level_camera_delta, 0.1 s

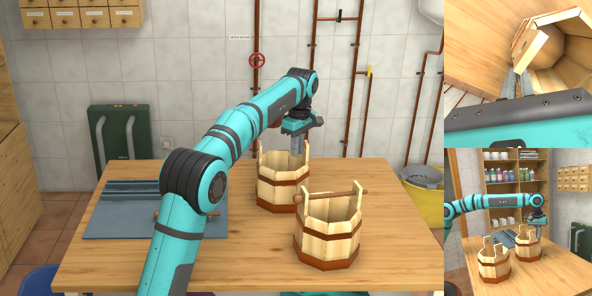R 221 685 1300, 0 100 0, -70 0 -71, 9. Camera 829, -1 46 89, 100 2 0

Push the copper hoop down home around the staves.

R499500500500500500501
